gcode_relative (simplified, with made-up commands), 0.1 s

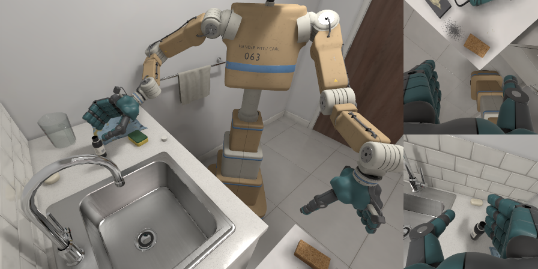R 462 -661 187, 67 -63 -39, -60 -77 20, 76, tips 0 -53 181, 43 49 184, 14 49 184, -14 49 184, -43 49 184. L 654 241 59, 0 0 -100, 0 -100 0, 156, tips 0 97 180, 43 -93 183, 14 -93 183, -14 -93 183, -43 -93 183. Camera 1062 -185 673, -78 -8 -62, -11 99 2

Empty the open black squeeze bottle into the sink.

T1 G91 G1 X-10.7 Y0.7 Z-9.4 A2.2 B-0.1 C-3.7 S76.0
